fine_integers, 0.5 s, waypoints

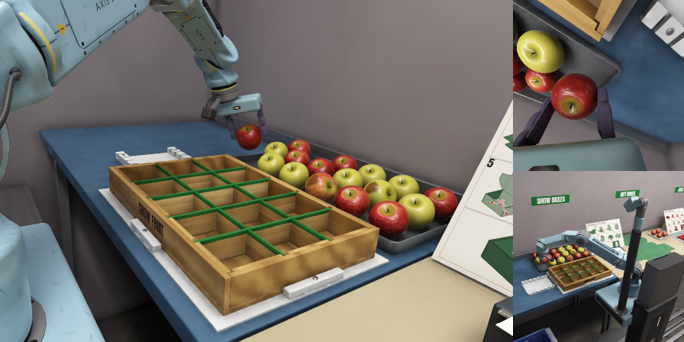R 633 417 93, 30 -7 -95, -63 73 -26, 64. Base. Camera 106 -357 299, 58 75 -30, 80 -59 8
63331,41715,9277,-10372,26789,-2607,6430,0,0,0

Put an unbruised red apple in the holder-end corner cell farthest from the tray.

52951,39426,12277,-11333,28603,-2278,6068,10,62,1
